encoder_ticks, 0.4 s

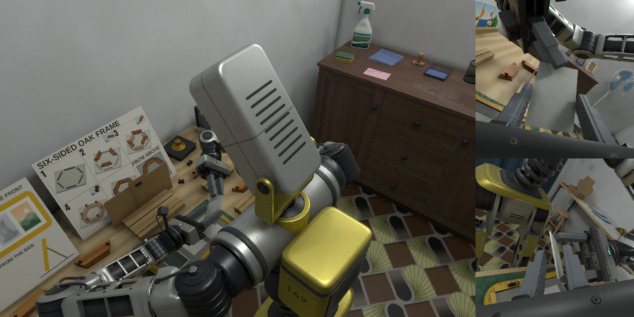R joints 51 29 -56 74 131 -109 40, 349 -84 181, -78 58 -23, 27 65 71, 24. L joints 72 44 -115 112 34 26 -133, 331 -34 158, 0 -100 -7, -92 -3 39, 59. Torso joints 444. Base. Camera -233 399 1014, 52 -52 -67, -72 -69 -3
2627,2381,1412,2894,3537,808,2506,24,2869,2545,739,3321,2440,2348,529,59,444,0,0,2048

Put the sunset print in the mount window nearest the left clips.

2634,2420,1431,2896,3564,803,2545,63,2839,2570,769,3349,2461,2296,501,55,444,0,0,2048
